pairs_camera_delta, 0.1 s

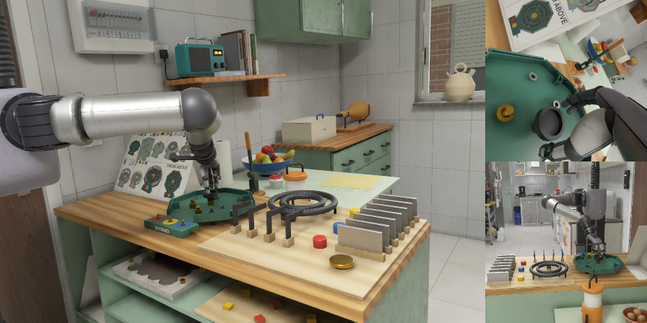R -100 84 1171, 10 97 20, 17 -21 96, 57, tips 12 4 105, 20 75 105, 5 74 105, -8 35 50. Base. Camera 390, -8 -98 -20

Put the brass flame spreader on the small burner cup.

position x=+24 y=-11 z=-40 rotation rx=+0.6 ry=+7.3 rz=+1.6 grip=+3 thumb thumb_x=+1 thumb_y=-1 thumb_z=+0 index index_x=+0 index_y=+1 index_z=+0 middle middle_x=+0 middle_y=+1 middle_z=+0 ring ring_x=+0 ring_y=-1 ring_z=+4 | base forward=+0 left=+0 turn_left=+0.0
